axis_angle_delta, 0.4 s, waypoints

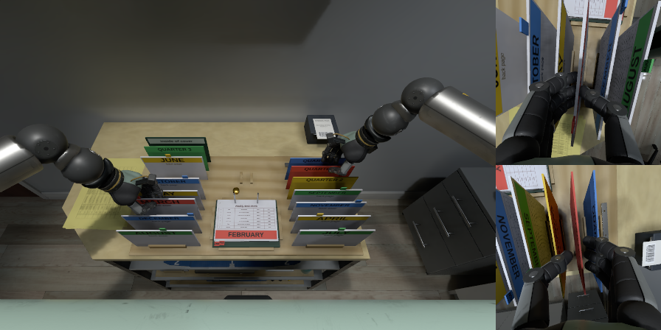R 559 -270 177, 11 29 -95, 99 -3 11, 17, tips 0 -18 145, 23 16 146, 0 16 146, -23 17 146. L 435 284 162, 11 -29 -95, -99 -3 -10, 0, tips 0 8 144, 23 -7 146, 0 -7 146, -23 -6 146. Base. Head 0 55. Camera 127 1 792, 57 0 -82, 0 -100 0

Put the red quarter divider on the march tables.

right position: 0.0 0.0 0.0; rotation: 0.87 -0.42 -0.25 0.1; gripper: 1.7; thumb: 0.0 0.0 0.0; index: 0.0 0.0 0.0; middle: 0.0 0.1 0.0; ring: 0.0 0.0 0.1
left position: -0.9 -5.1 3.8; rotation: -0.69 -0.64 -0.34 8.6; thumb: 0.0 -2.9 -1.9; index: 0.0 1.7 -0.8; middle: 0.0 1.6 -0.8; ring: 0.0 1.7 -0.9
base: 0.0 0.0 0.0
